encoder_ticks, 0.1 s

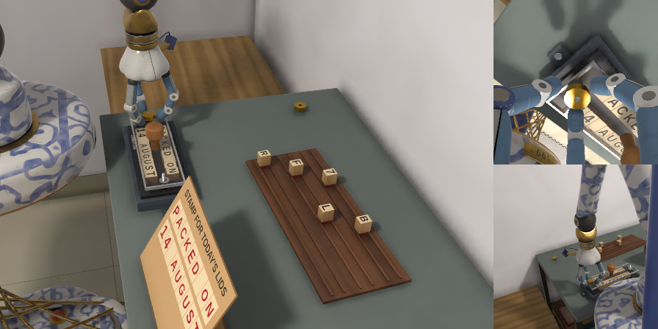R joints -31 18 -16 141 14 23 76, 336 83 861, 0 1 -100, 30 -95 -1, 33, tips 0 -24 146, 21 12 146, -21 12 146. Torso joints 527. Base. Camera 242 -929 1499, 23 76 -61, 96 -27 3
1692,2249,1864,3651,2206,2308,2909,33,0,-24,146,21,12,146,-21,12,146,527,0,0,2048

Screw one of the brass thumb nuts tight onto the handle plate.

1690,2246,1861,3651,2206,2311,2914,24,0,-20,146,17,10,146,-17,10,146,527,0,0,2048
